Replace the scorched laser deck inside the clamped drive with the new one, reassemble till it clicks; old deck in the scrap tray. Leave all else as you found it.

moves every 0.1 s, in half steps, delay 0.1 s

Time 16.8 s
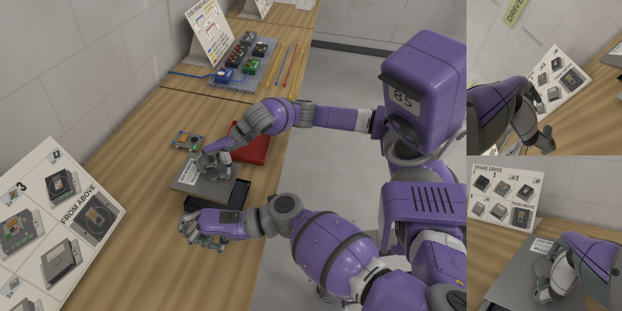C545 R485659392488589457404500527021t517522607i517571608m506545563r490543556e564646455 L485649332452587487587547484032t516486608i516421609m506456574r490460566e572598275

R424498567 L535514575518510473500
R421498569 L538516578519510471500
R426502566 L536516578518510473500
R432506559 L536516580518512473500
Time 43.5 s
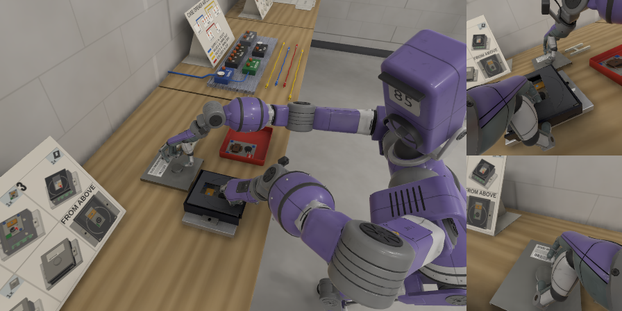C545 R456678416488589457404500527031t516515607i516579607m506544574r490540566e560642443 L511675380508597524596499474026t516481607i517425607m506455562r490457555e551598295

L502504509
L501502506502500498500
L502504502505500497500
L500506500507500497500
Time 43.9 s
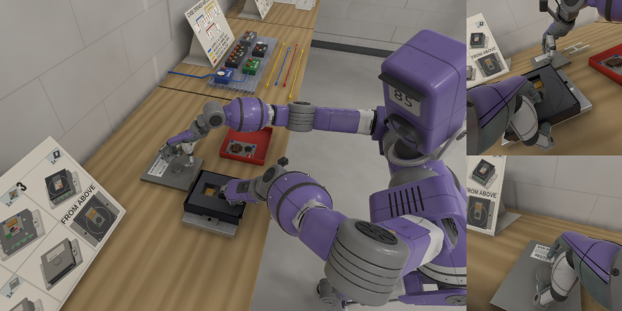C545 R456678416488589457404500527031t516515607i516579607m506544574r490540566e560642443 L511676381509596526597498474026t515481607i516425607m506455562r490457555e550599296

R500502502 L498506500505500497500
R502512502 L496504499t502488497i502511497
R502524500 L494504501
R500526500 L494504501
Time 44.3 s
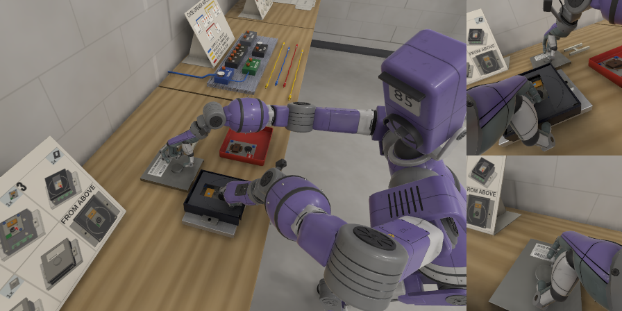C545 R456680417488589457404500527031t516515607i516579607m506544574r490540566e560643443 L510677381510595528597497474026t516481607i517425607m506455562r490457555e550600295

R500524500 L493504503
R500522500 L494506501502500500500
R500518502 L498508500
R500510500
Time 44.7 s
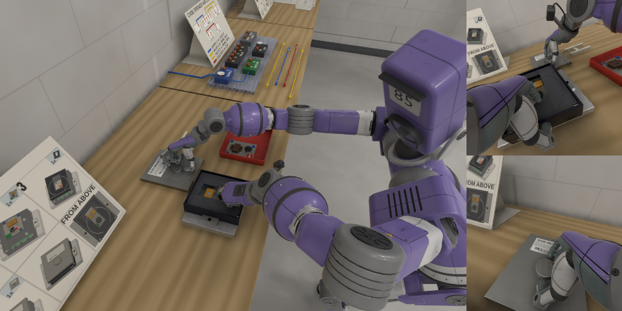C545 R456684417488589457404500527030t516515607i516579607m506544574r490540566e560645443 L509678381510595529597498474026t516481607i517425607m506455562r490457555e550601295

L500504500500500500500
Rt499500500
R498510500
hold
